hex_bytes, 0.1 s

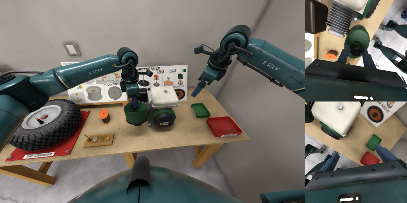R 216 261 399, -9 94 32, 58 -21 79, 110. L -88 333 367, 0 100 1, 26 1 -97, 39. Base. Head -5 42. Camera 593, 0 67 74, 100 0 0

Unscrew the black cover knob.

800800800800800800000800800800803809AE7A44800800800800800
